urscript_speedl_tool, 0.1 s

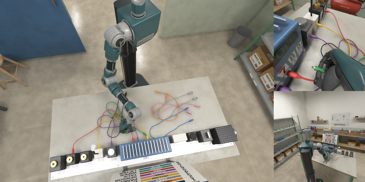R -61 1107 128, 23 90 -38, -97 20 -12, 2, tips 18 34 106, 19 57 108, 7 45 63, -10 43 56, -22 42 51. Base. Camera 1142, 1 92 39, 100 -1 0

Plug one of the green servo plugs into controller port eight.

speedl(in_tool([0.030, -0.007, 0.009, 0.00, 0.00, 0.00]), a=5)
rq_move(255)
set_thumb([0.000, 0.000, 0.000])
set_index([0.000, 0.000, 0.000])
set_middle([0.000, 0.000, 0.000])
set_ring([0.000, 0.000, 0.000])
set_little([0.000, 0.000, 0.000])
set_base([0.000, 0.000, 0.00])
